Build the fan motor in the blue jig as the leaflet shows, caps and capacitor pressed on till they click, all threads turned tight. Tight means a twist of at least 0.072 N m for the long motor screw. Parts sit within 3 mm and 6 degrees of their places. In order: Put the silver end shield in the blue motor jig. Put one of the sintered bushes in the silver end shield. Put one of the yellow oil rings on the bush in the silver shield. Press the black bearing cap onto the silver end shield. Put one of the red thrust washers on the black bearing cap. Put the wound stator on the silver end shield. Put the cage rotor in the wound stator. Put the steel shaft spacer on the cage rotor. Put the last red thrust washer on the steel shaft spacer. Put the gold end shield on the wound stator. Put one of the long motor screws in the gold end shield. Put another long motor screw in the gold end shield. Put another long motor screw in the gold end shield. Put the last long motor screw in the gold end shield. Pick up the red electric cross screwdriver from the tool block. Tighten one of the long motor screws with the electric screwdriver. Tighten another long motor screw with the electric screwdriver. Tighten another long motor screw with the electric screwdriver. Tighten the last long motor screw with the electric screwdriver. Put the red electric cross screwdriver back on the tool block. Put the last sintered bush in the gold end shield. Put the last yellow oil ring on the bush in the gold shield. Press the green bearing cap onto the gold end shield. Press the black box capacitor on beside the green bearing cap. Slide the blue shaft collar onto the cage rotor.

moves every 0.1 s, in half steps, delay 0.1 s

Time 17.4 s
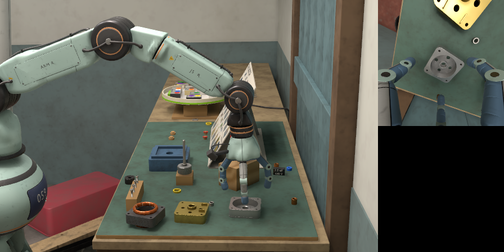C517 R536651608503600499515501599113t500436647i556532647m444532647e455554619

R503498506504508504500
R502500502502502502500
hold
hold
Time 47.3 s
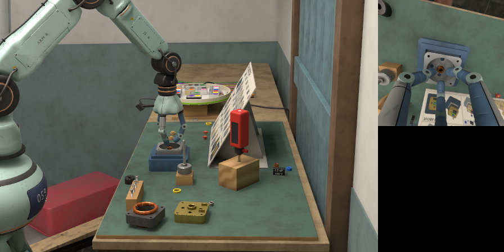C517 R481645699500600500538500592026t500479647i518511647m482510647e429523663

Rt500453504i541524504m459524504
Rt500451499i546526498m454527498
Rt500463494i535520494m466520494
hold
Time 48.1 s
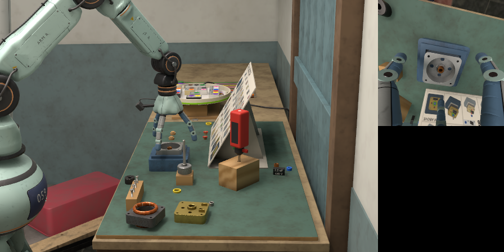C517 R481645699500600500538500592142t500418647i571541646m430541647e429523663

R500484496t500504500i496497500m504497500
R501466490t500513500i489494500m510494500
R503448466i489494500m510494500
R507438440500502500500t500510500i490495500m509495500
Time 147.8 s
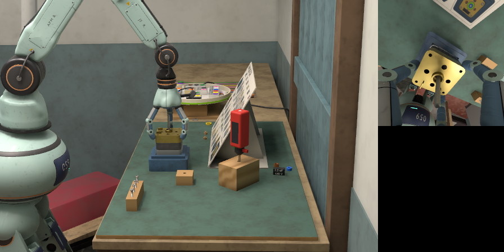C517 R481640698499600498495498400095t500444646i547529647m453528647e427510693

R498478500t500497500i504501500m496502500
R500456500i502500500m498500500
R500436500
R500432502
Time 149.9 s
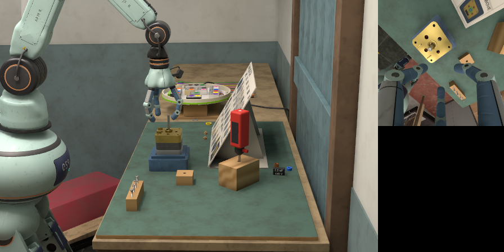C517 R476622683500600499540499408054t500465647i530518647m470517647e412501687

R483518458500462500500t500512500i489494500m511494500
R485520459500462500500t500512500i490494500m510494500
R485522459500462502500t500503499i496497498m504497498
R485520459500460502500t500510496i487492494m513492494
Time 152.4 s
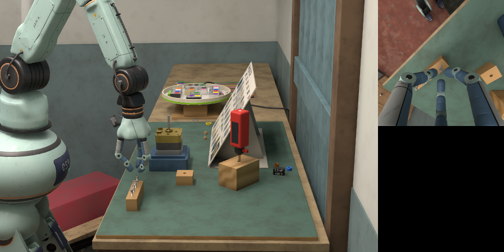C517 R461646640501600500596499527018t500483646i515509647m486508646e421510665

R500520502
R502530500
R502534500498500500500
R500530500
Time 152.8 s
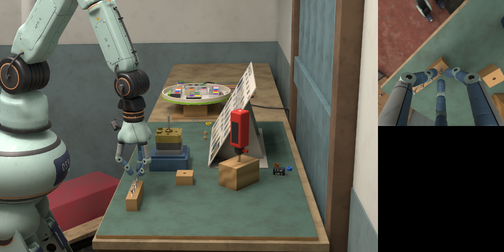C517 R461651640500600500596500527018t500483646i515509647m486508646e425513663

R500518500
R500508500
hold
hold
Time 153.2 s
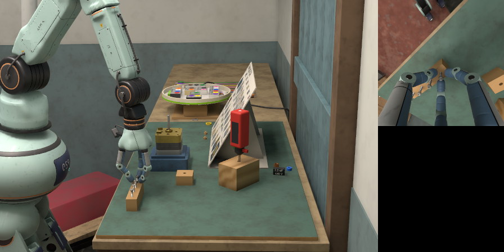C517 R461654640500600499596501527018t500483646i515509647m486508646e427515663

hold
Rt500504500i496498500m504498500
hold
Rt500504500i496497500m504497500
Rt500504500i496497500m504497500
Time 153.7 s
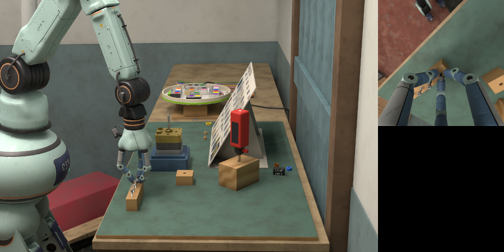C517 R461654640500600499596501527010t500487646i511507647m489507647e427515663

Rt500502499i496498498m504498498
Rt500503500i498499500m502499500
Rt500502499i496498498m504498498
Rt500501501i500500501m500500501
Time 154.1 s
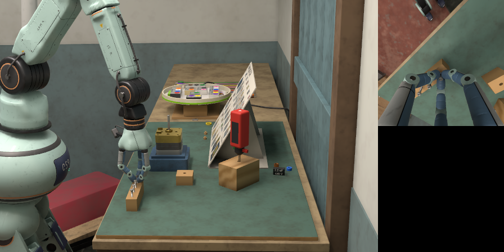C517 R461654640500600499596501527003t500490646i508505646m492505646e427515663

Rt500502499i497498498m503498498
Rt500504498i494497497m506497497
R500490500
R500476500t500504498i494497497m506497497
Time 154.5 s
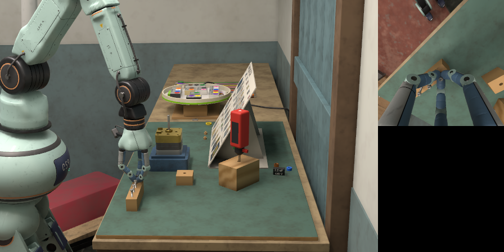C517 R461653640500600499596501527000t500491646i507504645m493504645e426514663

R498458500
R498444500
R507438513500498500500
R521442538500494500500
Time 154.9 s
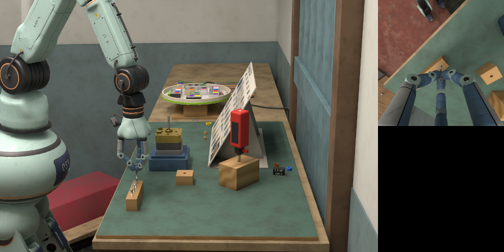C517 R461642641500600499596500527000t500491646i507504645m493504645e419508667

R535446561500490500500
R546450578502488502500
R549456586502486502500
R551460589502486500500
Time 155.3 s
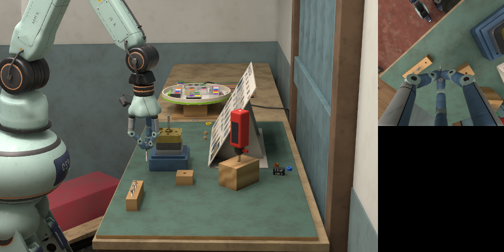C517 R470631657499600499593501536000t500491646i507504645m493504645e416504677

R551462591502486498500
R550464593500486500500
R551468591500488500500
R549472588502488500500
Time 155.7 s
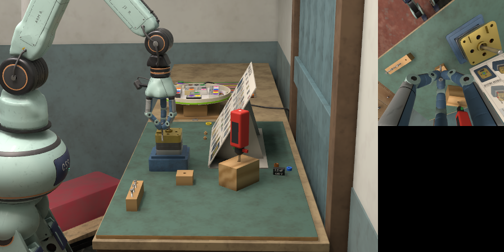C517 R481623677499600499589501545000t500491646i507504645m493504645e416503685

R542482576502490500500
R533492559502492500500
R525502540502494498500
R512514519
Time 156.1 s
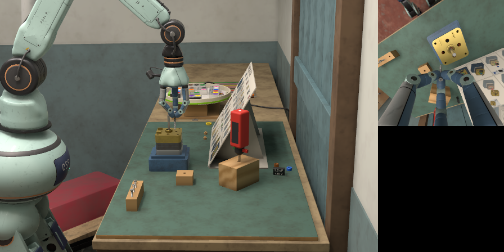C517 R489621690499600499586501551000t500491646i507504645m493504645e420505689

R503516506
hold
Ri495496497m504496497
hold
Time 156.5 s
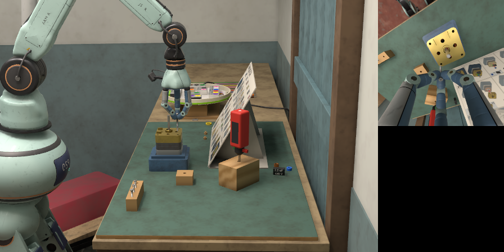C517 R489623691500600500586500551000t500491646i507504645m493504645e421506689

hold
hold
R500502500
R500506500
R502510502
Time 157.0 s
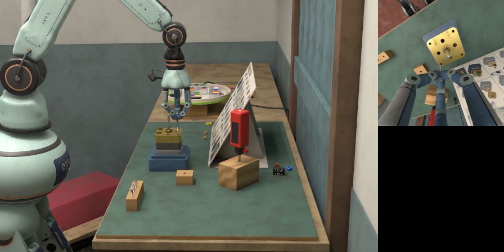C517 R489623691500600500586500551000t500491646i507503645m493503645e422506689

R502512502
R500510500
R500510500
R500512500
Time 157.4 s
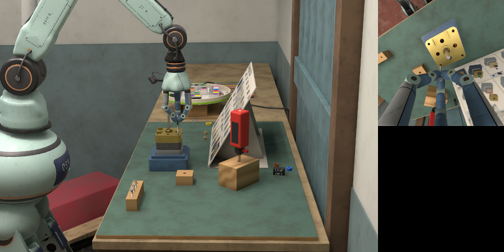C517 R490626691500600500586500551000t500491646i507503645m493503645e423507689

R500512500i496497498m505498498
R500508500
hold
hold
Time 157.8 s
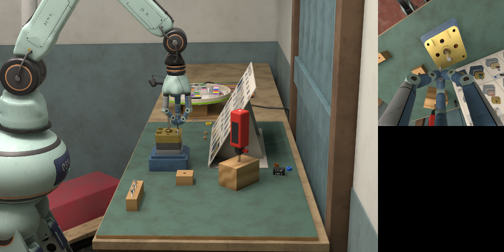C517 R490628691500600500586500551000t500491646i507504646m493504646e424508689

hold
R500512498t500503499i496497498m503498498
R498524498t500502499i498498499m502498499
R498530498t500501499i498499499m501499499
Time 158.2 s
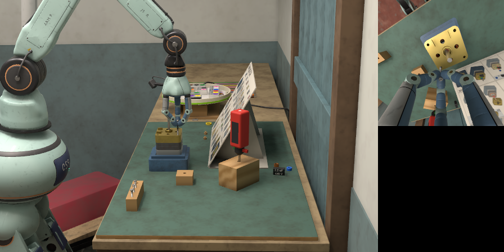C517 R489629691500600500586500551001t500491646i507504646m493504646e425508689

R500528500t500501500i499499500m500499500
R500522500
R500516500t500501500i500499500
R500508500
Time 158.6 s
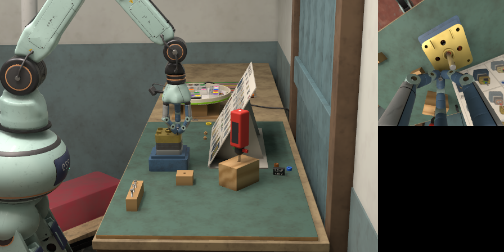C517 R489635691500600500586500551002t500490647i508504647m492504646e428511689

Ri500500499m501500499
hold
hold
Rt500500499m500499500
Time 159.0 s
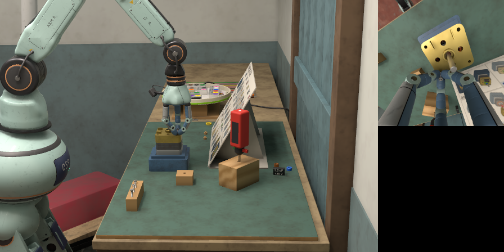C517 R489636691500600500586500551002t500490646i508504646m492504646e428511689

Rt500499500i500500501
Rt500497500i502501500m498501500
R500498500t500496500i504502500m496502500
R500484498t500494500i506503500m494504500
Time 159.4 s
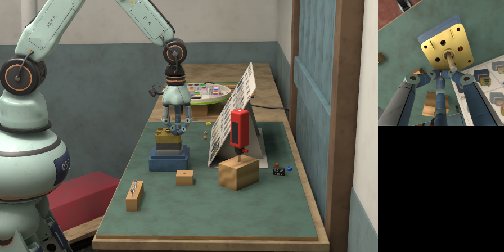C517 R489635691500600500586500551006t500488646i510505646m491505646e428511689

R497470494500498500500i505503500
R484470471m496503501
R471478441500498500500
R459492416
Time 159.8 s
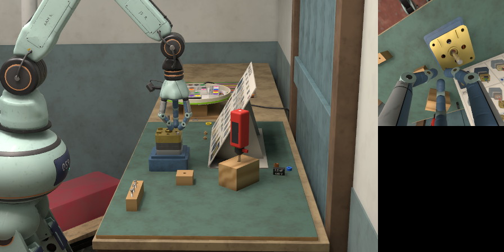C517 R486630684500600500586500552017t500483646i514508646m486508647e423507687

R454506404500498502500
R452516402500496502500
R452522402
R452526400498496500500
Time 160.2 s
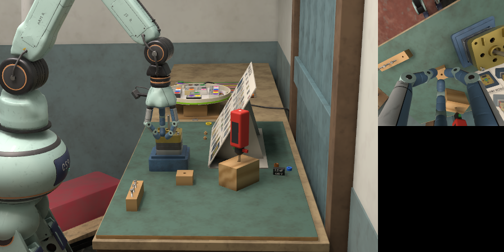C517 R476632663500600501584500553017t500483646i515508646m485508647e419506679

R452530402
R454532406498498500500
R456534408498498500500
R461536418498496502500
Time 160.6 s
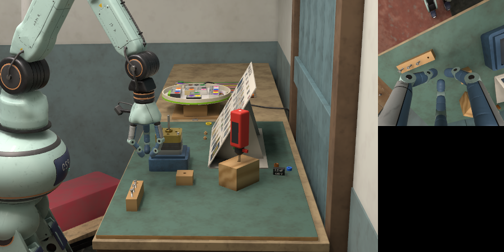C517 R466639642500600500583499555017t500483646i515508646m485508647e419508668

R469532435
R479526458
R488518477500500500500
R495510492
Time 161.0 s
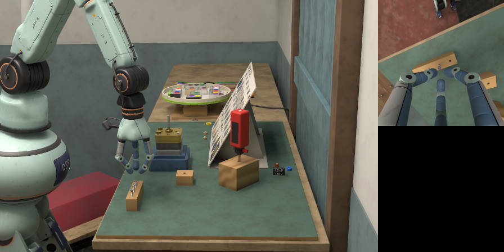C517 R461645632500600500583500557017t500483646i515508646m485508647e421511662

hold
hold
hold
hold
R500510502
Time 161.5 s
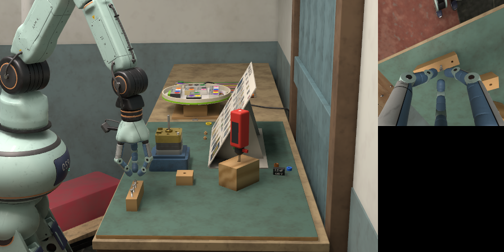C517 R461645632500600500582500557017t500483646i515508646m485508647e421511661

R500520502
R500530502498500500500
R500536502
R498530502
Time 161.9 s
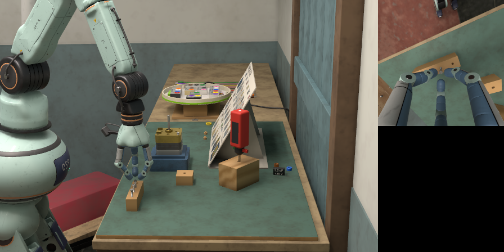C517 R461650632500600499582500557017t500483646i515508646m485508647e425514660

R498518500
hold
R500502500
hold
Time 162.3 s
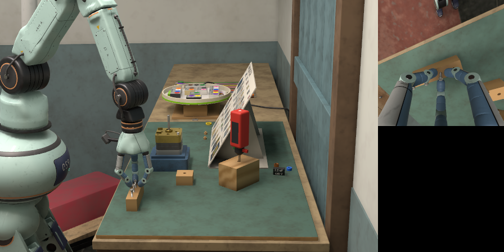C517 R460654632500600499582500557017t500483646i515508646m485508647e426516659

hold
Rt500504501i496499501m505497500
hold
Rt500505500i496498500
Rt500502499m502499499
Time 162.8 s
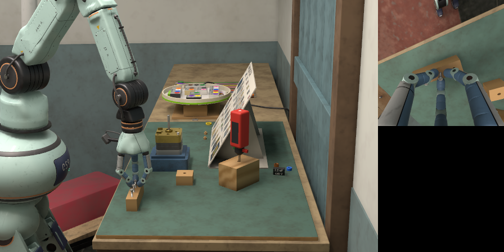C517 R461654632500600499582500557010t500487647i511507647m489506647e426516659

Rt500505498i494496497m506497497
Rt500503500i497498500m502499500
Rt500503499i497498498m504498498
Rt500504498i495497497m505497497
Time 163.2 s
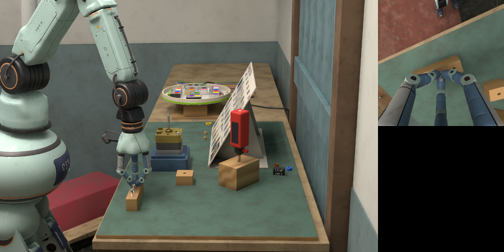C517 R461654632500600499582500557003t500490646i508505646m492505646e426516659

R500492500
R500476500t500504498i495497497m506497497
R500460500
R500444500i495497498m505497498
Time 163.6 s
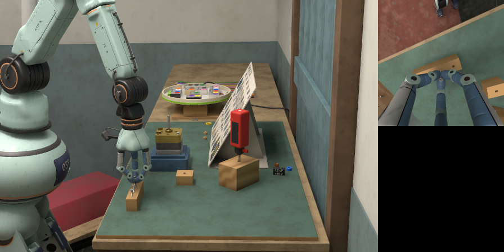C517 R461649632500600499582500557000t500491645i507504645m494504645e423513661

R505438512500494500500
R513436535500486500500
R523442558500478500500
R531450579502474500500
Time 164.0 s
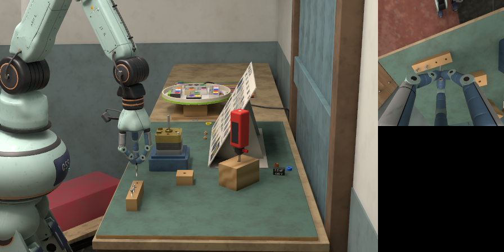C517 R463636639500600499577500564000t500491646i507504646m494504645e416506669

R536456591502472500500
R538462594500472500500
R538464596500472500500
R538468598502472500500
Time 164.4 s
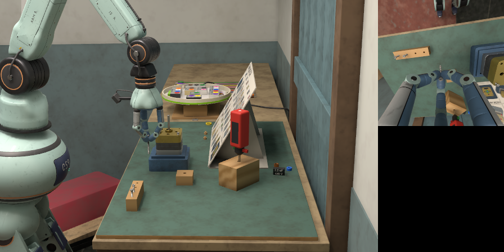C517 R471627659500600499562501579000t500491646i507504646m494504645e413502679

R538472598502472500500
R540474598502472500500
R540476598502472500500
R540480598502472500500
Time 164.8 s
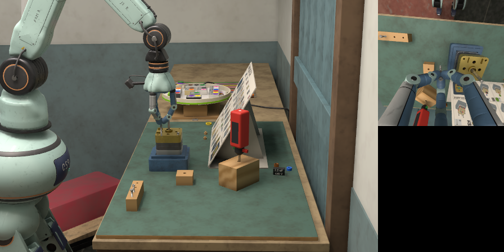C517 R480621681500600499544501590000t500491646i507504646m494504645e413502686

R540486600502472500500
R538492596502474500500
R533500585502476498500
R526510566502480498500
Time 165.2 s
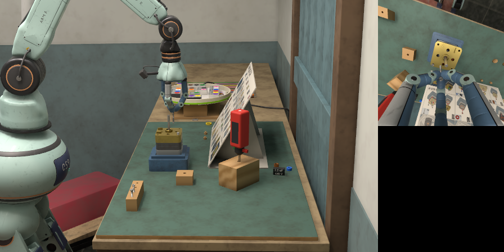C517 R488619701500600499525501597000t500491646i507504646m494504645e418504693

R516520544502486500500
R508522519
R504518504500498500500
hold
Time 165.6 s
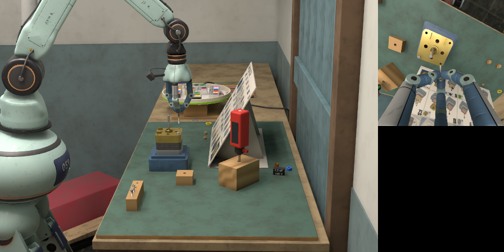C517 R490623707500600500518500598000t500491646i507504646m494504645e422506695

hold
R498500498502500498500
hold
R500500500500500500500
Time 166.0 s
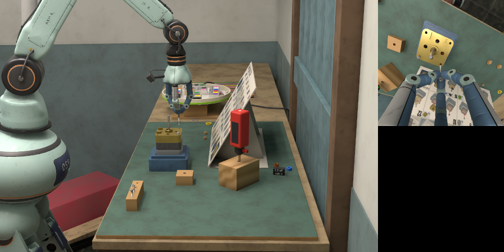C517 R490623707501600500518500598000t500491646i507504646m494504645e422507695

hold
hold
hold
R500502500
R500506500
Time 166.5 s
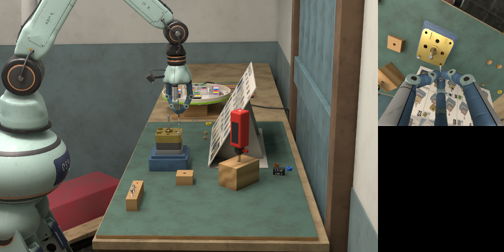C517 R490623707501600500518500598000t500491646i507504646m494504645e422507695

R502508500
R502510500
R500510500
R500510500
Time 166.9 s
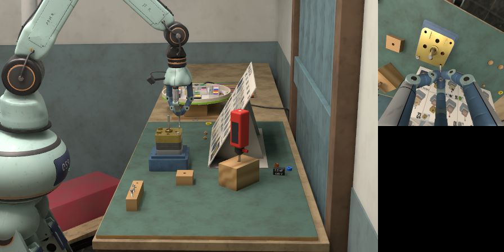C517 R490625707500600500518500598000t500491646i507504646m494504645e423508695

R500510500
R500512500
R500510500
hold
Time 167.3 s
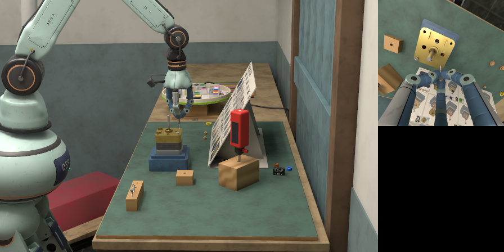C517 R490628707501600500518500598000t500491646i507504646m494504645e425508696

hold
hold
R500512498t500502499i496498498m504498498
R502524498t500501500i498499499m503498499
R502528498m502499499
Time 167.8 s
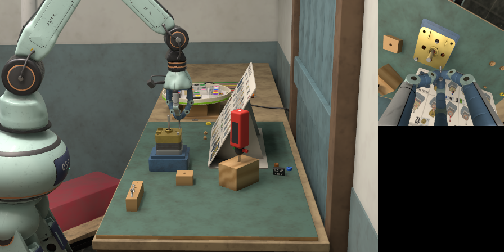C517 R490630707500600500518500598001t500491646i507504646m494504645e426509696

R502526500t500501500i499500499
R500522500t500501500i499500500m501499499
R500516500i499500500
R500508500m501500500
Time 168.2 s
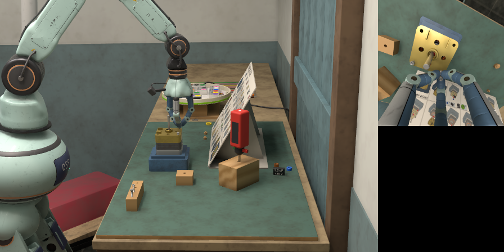C517 R490635707500600500518500598002t500490647i508505646m493504646e429511696

Rm501500500
Rt500500499i499499499
Ri500499499
Rm501500500
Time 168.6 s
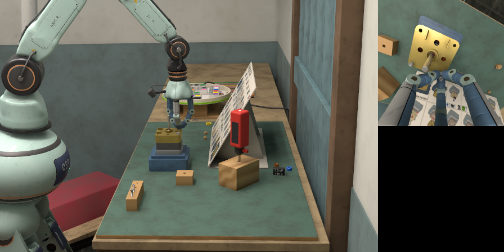C517 R490635707501600500518500598002t500490646i508505646m493504646e429512696

Rt500501500i500500501m500500499
Rt500499501i501501501m499501500
Rt500497500i503502500m497502500
R500498500t500495500i504503499m495503500
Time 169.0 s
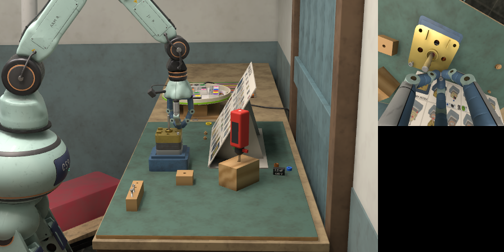C517 R490635707501600500518500598004t500489647i509505647m492505646e429511696

R500484500t500494500i505503500m494503500
R498464496500504500500
R493440483500510500500i503502501
R487424465500516500500
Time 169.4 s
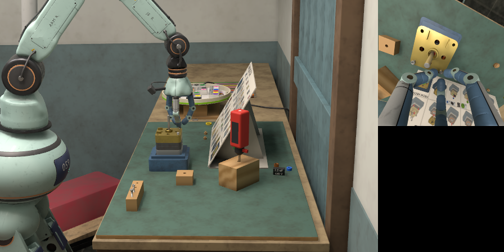C517 R490630706501600500520500598016t500483647i514508646m487508646e424508695

R477430438500520500500
R467452417500522500500
R464474403500522502500m499500500
R462490398500520502500
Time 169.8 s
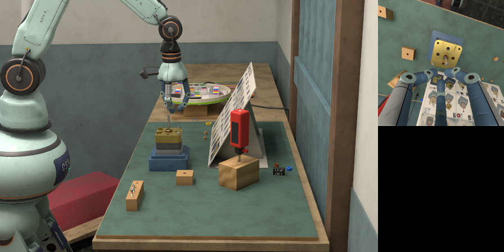C517 R485617692501600500535499594017t500483647i515508647m486508646e413502689

R463504396498520502500
R462514398498522500500
R462522398498522500500
R462526398498522502500
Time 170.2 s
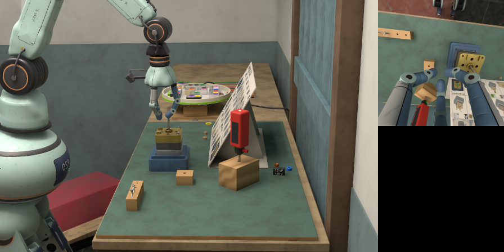C517 R477618669501600500549499587018t500483647i515509647m485508646e410501682

R464532401500522502500
R466536403500520500500
R466542405498520500500
R466546407498522500500
